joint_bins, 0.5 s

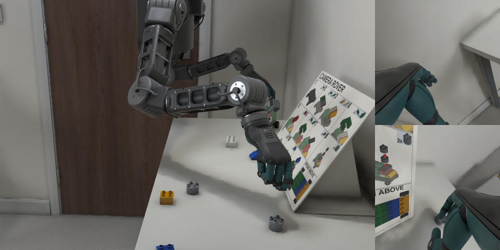R joints -5 38 37 87 20 -73 24, 401 -730 64, -2 1 -100, 57 -82 -2, 11, tips 18 29 106, 17 65 107, 6 44 74, -10 40 66. L joints -27 11 -4 139 1 -74 11, 360 232 41, 1 0 -100, -100 0 -1, 96, tips 15 12 123, 21 -106 124, 4 -106 125, -13 -107 122. Torso joints 304. Base. Camera 359 -1556 449, -17 94 -29, 98 18 1

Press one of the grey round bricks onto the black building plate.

152 146 122 76 130 146 118 28 128 128 128 128 128 128 128 128 128 128 128 128 128 128 128 128 128 128 128 255 128 128 128 128 128 128 128 128 128 128 128 128 128 128 128 128
